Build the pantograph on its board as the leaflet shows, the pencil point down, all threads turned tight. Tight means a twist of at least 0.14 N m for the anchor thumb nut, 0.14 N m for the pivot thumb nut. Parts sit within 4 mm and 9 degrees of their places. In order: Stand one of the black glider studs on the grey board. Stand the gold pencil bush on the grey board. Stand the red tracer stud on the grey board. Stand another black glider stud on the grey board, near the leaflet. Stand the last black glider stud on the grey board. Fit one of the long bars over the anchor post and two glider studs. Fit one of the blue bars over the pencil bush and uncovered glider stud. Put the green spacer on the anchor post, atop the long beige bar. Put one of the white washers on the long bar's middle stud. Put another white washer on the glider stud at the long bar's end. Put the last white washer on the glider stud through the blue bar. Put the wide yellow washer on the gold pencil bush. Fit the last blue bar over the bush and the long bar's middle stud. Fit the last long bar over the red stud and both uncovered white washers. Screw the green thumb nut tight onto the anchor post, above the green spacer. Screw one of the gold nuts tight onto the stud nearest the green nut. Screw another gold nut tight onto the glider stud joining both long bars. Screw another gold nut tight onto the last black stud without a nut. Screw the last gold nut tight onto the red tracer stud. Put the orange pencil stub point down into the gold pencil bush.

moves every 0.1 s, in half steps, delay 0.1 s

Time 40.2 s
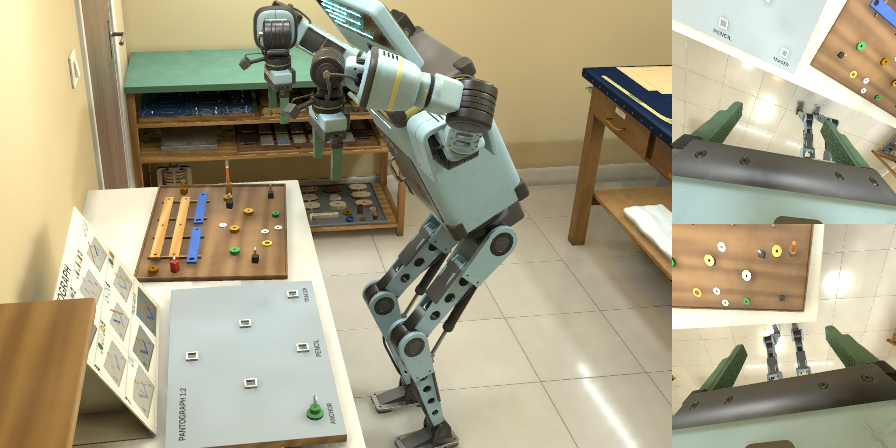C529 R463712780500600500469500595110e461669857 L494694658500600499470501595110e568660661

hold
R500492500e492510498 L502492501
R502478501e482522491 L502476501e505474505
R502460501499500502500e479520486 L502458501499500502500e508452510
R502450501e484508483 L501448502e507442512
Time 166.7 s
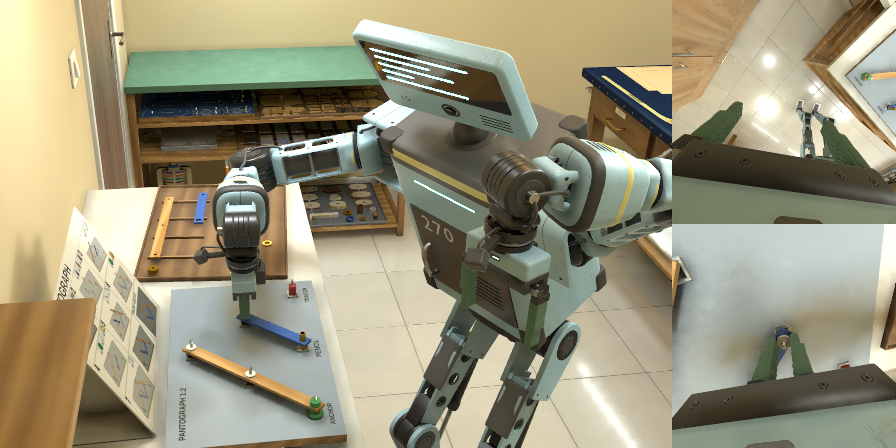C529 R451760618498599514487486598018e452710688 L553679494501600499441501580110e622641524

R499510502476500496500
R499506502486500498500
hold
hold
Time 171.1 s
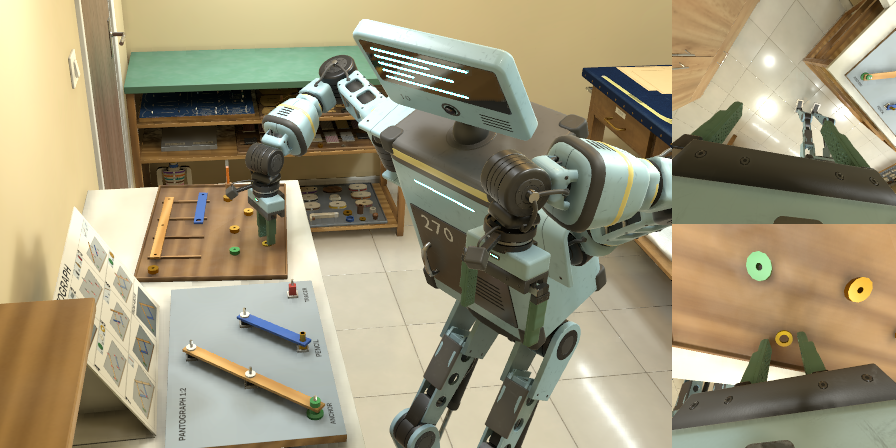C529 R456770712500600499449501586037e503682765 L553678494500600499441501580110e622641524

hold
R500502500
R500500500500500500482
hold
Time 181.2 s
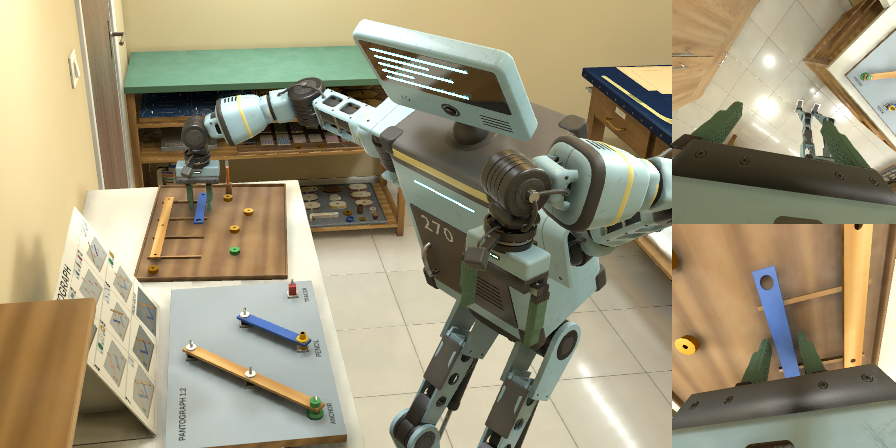C529 R409771756500600499400500495036e483693755 L553678494500600499441501580110e622641524

hold
R500500500500500500478
hold
hold
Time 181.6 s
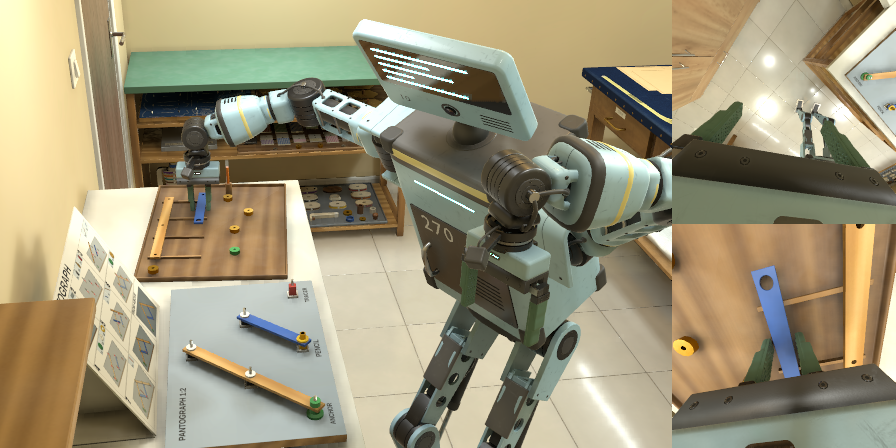C529 R409771756500600499400500495024e483693755 L553678494500600499441501580110e622641524

hold
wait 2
R501476498500494500500
R502452494500486500500
R509430475500478500500
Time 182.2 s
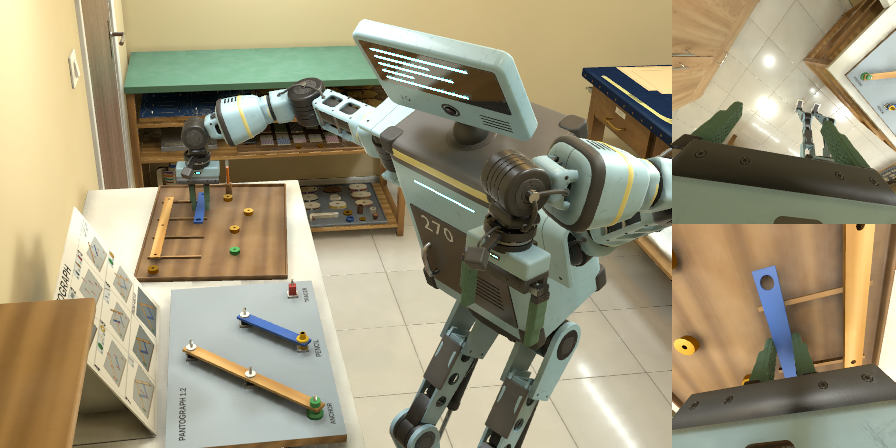C529 R409769756500600499400500493023e484693755 L553678494500600499441501580110e622641524

R518422449500472500500e528490520
R528430418500466500500e528492518
R536450396500464500500
R541472385501462498500
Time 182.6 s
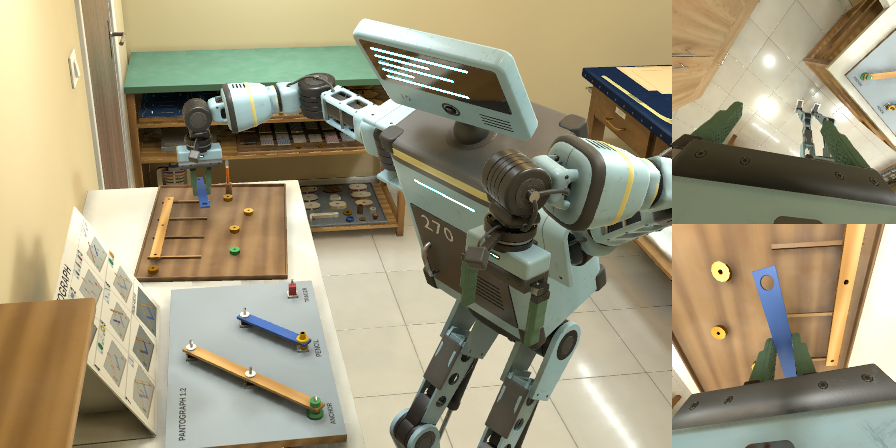C529 R412754745499600499404499473023e489690759 L553678494500600499441501580110e622641524

R542484381499460498500
R541494376498458499500
R541500376498456499500
R543502377501454498500
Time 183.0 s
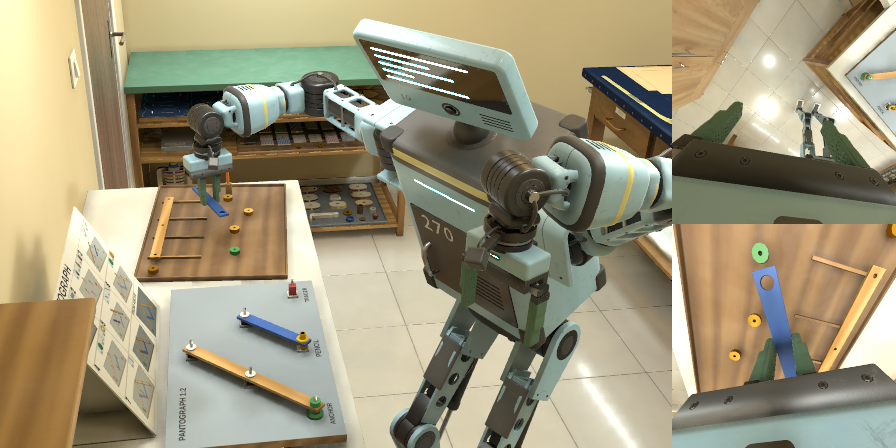C529 R421749723499600500414499449023e489689759 L553678494501600499441501580110e622641524

R543502377501454498500
R543502377498452499500
R543500377498452499500
R543500377498452499500
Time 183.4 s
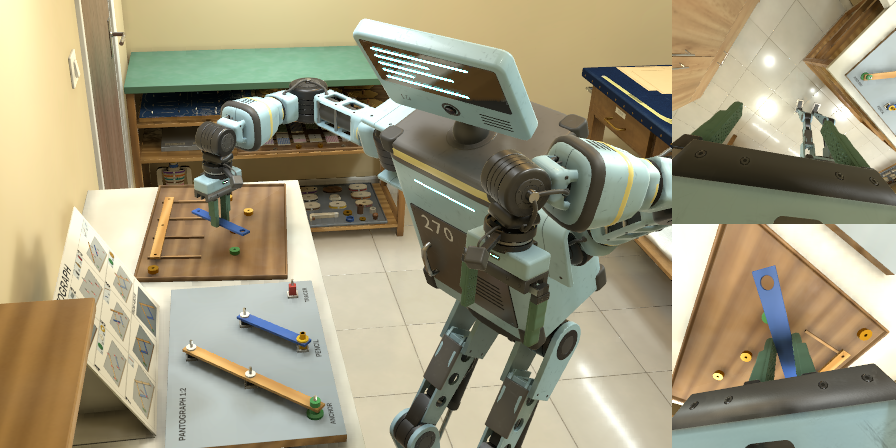C529 R431749693499600500440499420023e481692753 L553678494501600499441501580110e622641524

R541500378500452500500
R541502378500450500500e436524423
R543500377500450500500
R543498379500452500500
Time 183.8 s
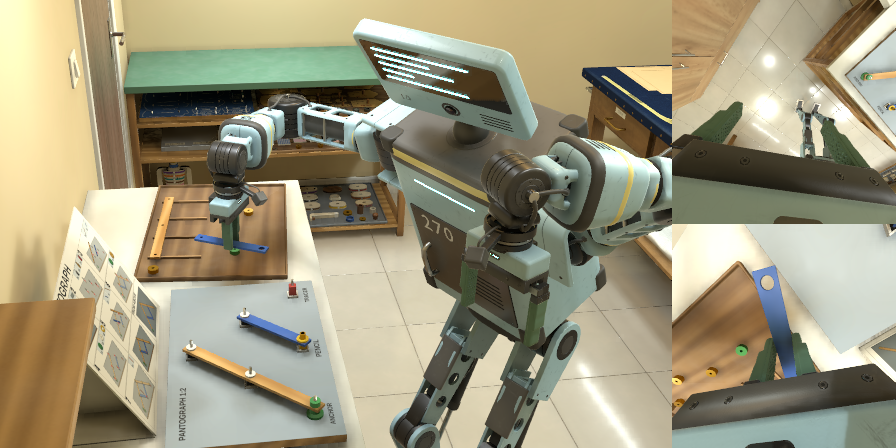C529 R441749666500600500473499404023e468698740 L553678494501600499441501580110e622641524

R543500379499452498500
R541500378499454498500
R541500378500454500500e460512386
R543500379499454502500e469506382
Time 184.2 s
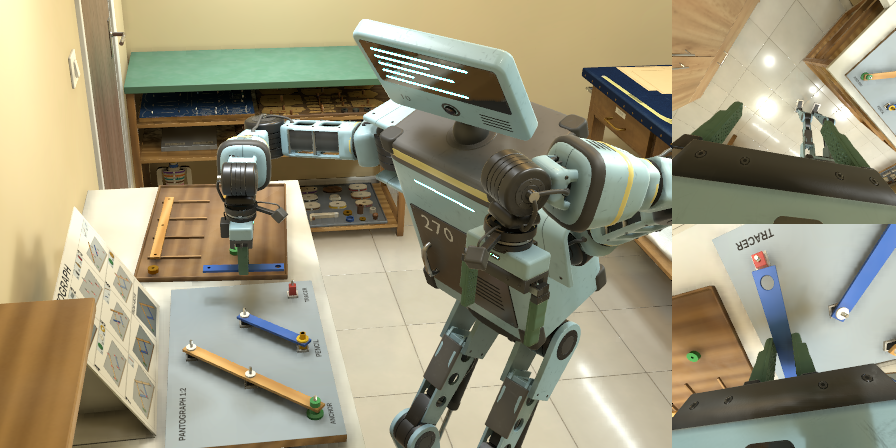C529 R450749640501600499509499400023e456703717 L553678494501600499441501580110e622641524

R543500379498456501500e479508378
R543500379498458499500e489508377
R543500379500458500500e498504375
R540498382500460500500e509498380
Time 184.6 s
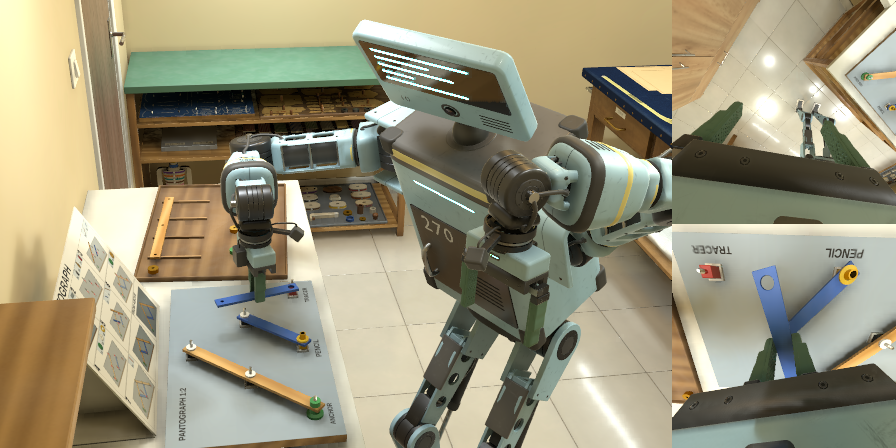C529 R460749614500600500542500409023e451705690 L553678494501600499441501580110e622641524

R538502390498462499500e517500389
R532504405498466499500e520498408
R528514427500468500500
R517520453498474501500
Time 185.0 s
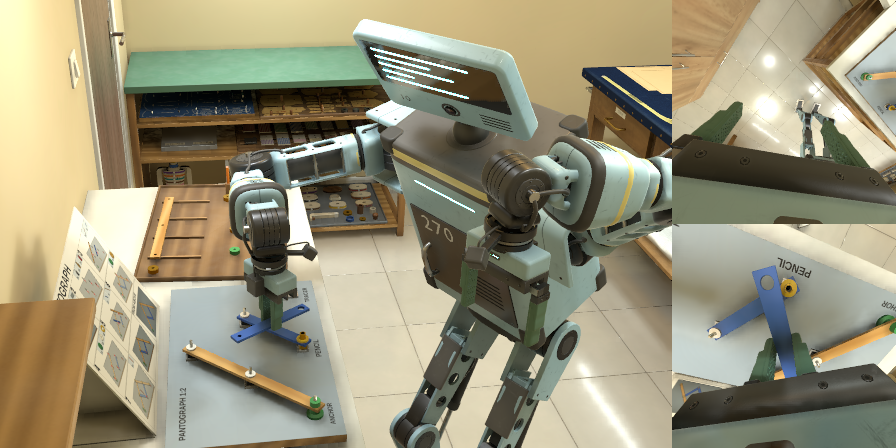C529 R468750590501600500566500425023e454705666 L553678494501600499441501580110e622641524

R506524477498482501500
R502516494498490499500
hold
hold
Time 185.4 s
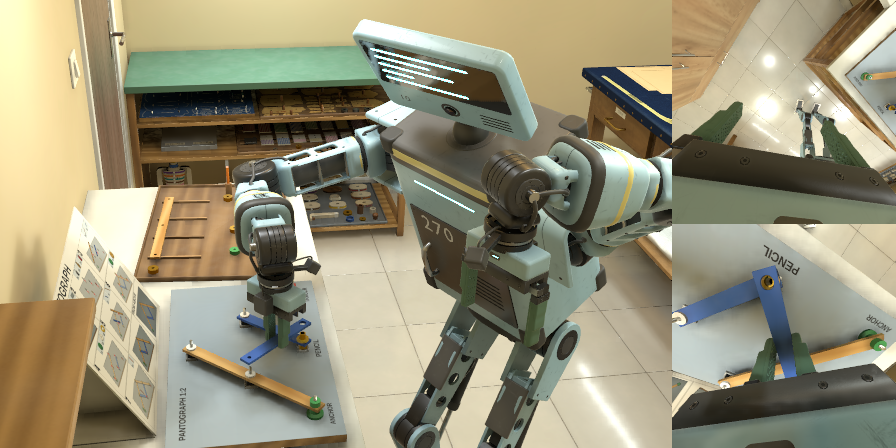C529 R470753583500600499576500435023e456706660 L553678494500600499441501580110e622641524

R500500500
R500502500
R500508500
R500516500499500502500
R500518500497500503500
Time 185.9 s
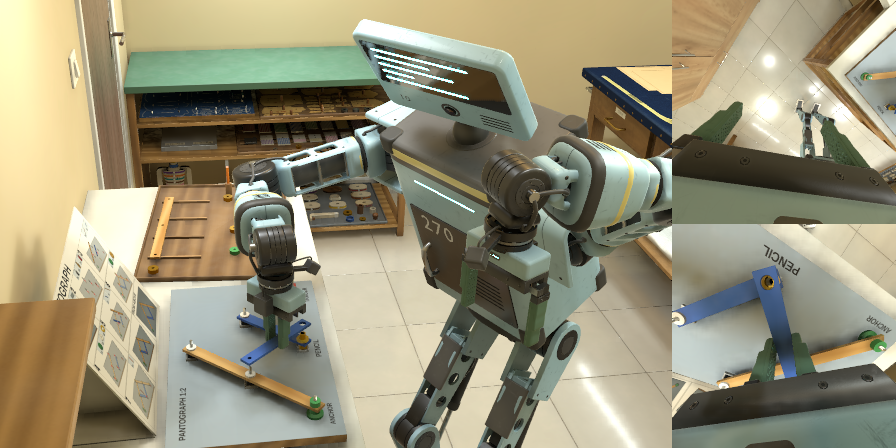C529 R470754583500600499577499436023e456707660 L553678494500600499441501580110e622641524

R500516500
R500514500
R500510500
R500508500
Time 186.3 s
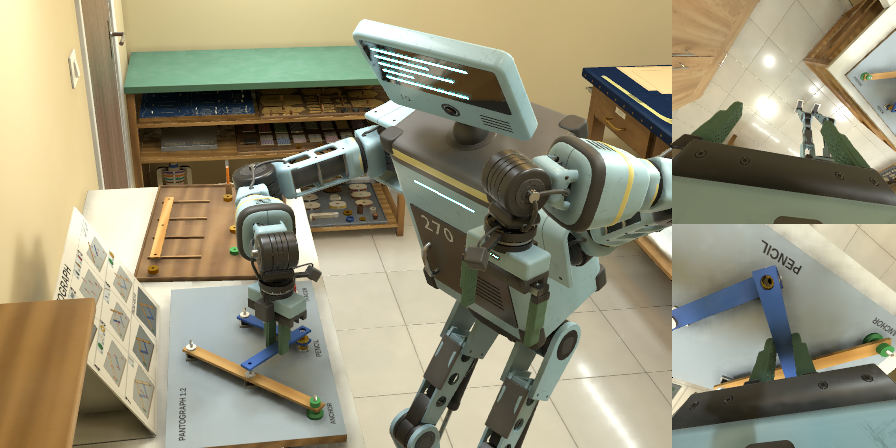C529 R470757583499600498577499436023e456708661 L553678494500600499441501580110e622641524

R500508500
R500506500
hold
hold
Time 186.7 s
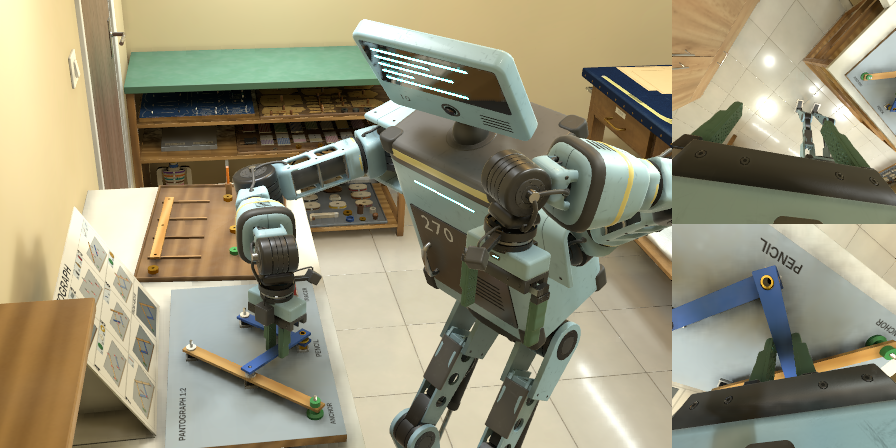C529 R470759583499600498577499436023e456709661 L553678494500600499441501580110e622641524

R500500500509500506500
R501500498517500513500
R501500498517500515500
R501502498510498511500
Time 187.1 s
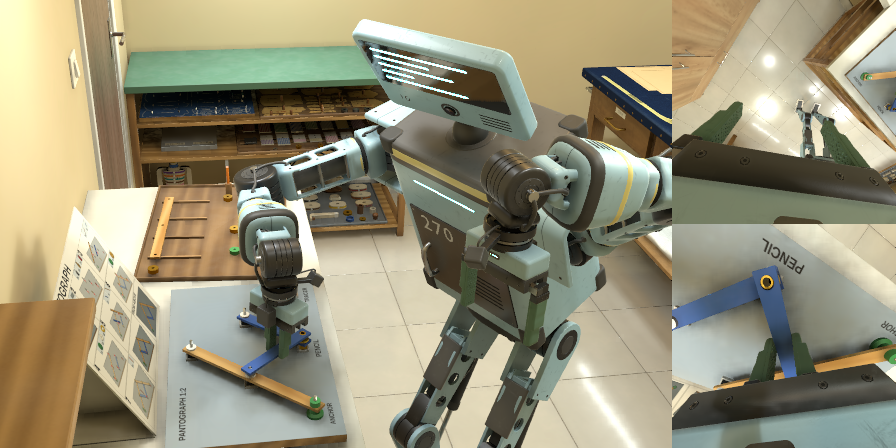C529 R470759583494600504577507436023e458708657 L553678494500600499441501580110e622641524

R500506500505500505500
R500508500500500500500
R500512500489502487500
R500514500481502476500
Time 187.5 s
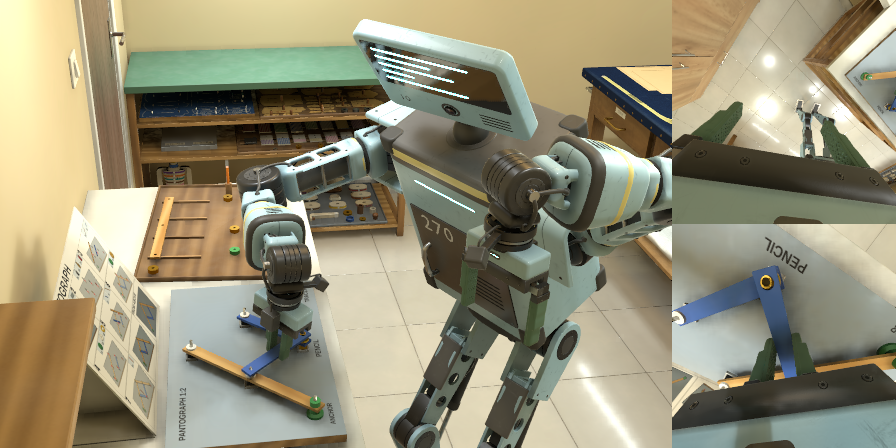C529 R470760583489599508576514437023e459707654 L553678494500600499441501580110e622641524

R498510501486502482500
hold
R500508500
hold
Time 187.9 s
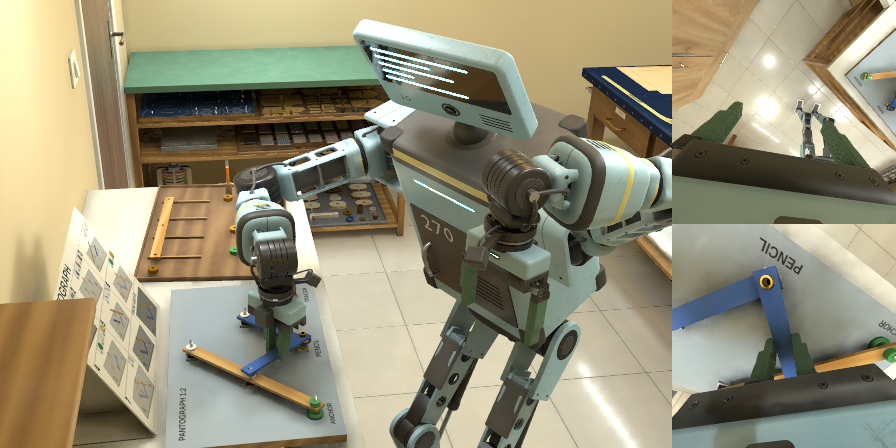C529 R470761583500600499576499436023e457710660 L553678494500600499441501580110e622641524

hold
R500502500503500505500
R500498500508500510500
R500498500509498513500
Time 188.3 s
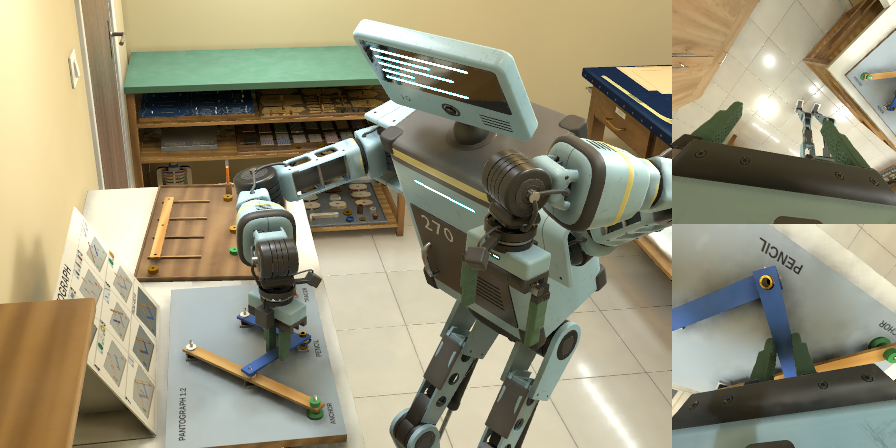C529 R470761583499600499576500436023e457710659 L553678494500600499441501580110e622641524

R500498500509498513500
R502500501507500506500
R502504501504500499500
R502504501505500495500
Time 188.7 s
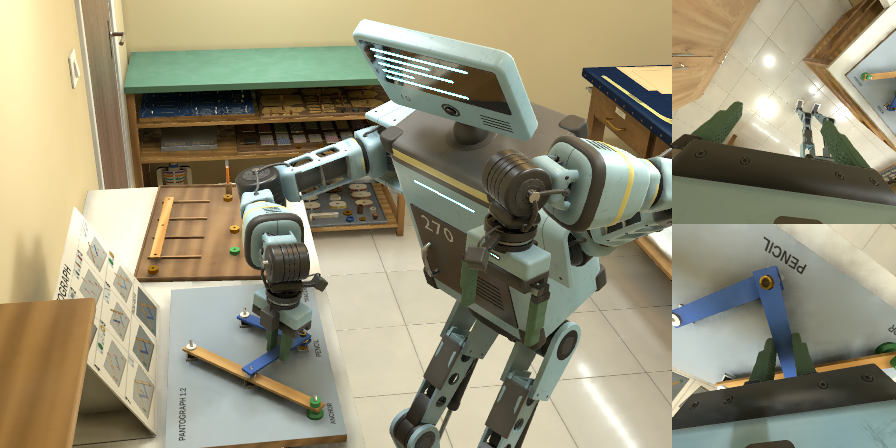C529 R470760583490599506576511436023e458708655 L553678494500600499441501580110e622641524

R502504501503500495500
R500504500493502488500
R498504499487502480500
R498504499490502485500
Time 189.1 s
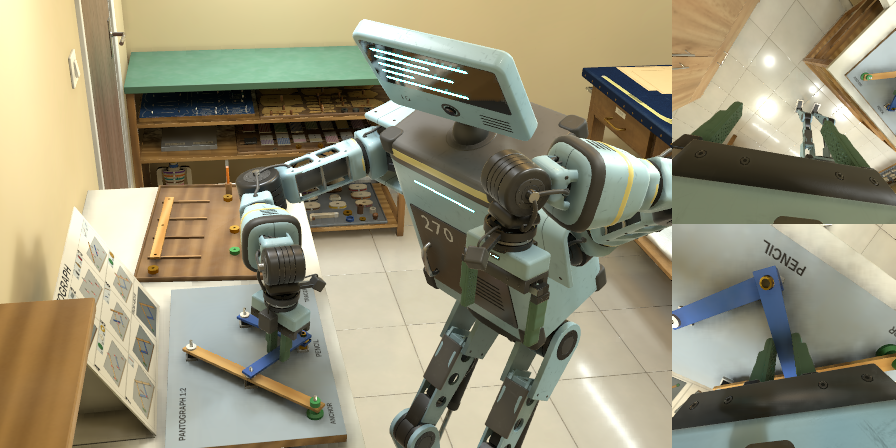C529 R471761583496600507577507436023e458709656 L553678494500600499441501580110e622641524

hold
hold
hold
hold
